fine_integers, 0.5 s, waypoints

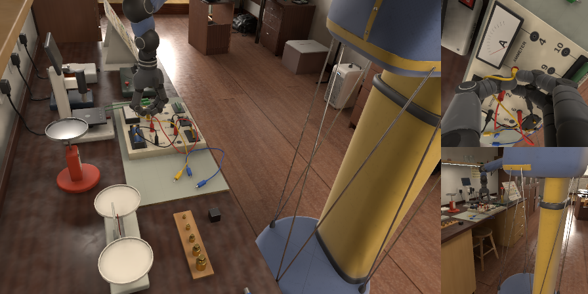R 698 -278 834, 1 0 -100, -85 -53 -1, 0, tips 0 -7 156, 15 11 158, -15 4 160. Base. Camera 733 730 1431, -24 -77 -59, -97 23 9
69838,-27847,83424,-27431,15234,-221,0,0,-712,15637,1517,1097,15797,-1517,360,16005,0,0,0

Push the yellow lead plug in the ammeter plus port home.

69603,-27778,82467,-27409,15209,-125,0,0,-481,15668,1517,846,15854,-1517,33,15860,0,0,4
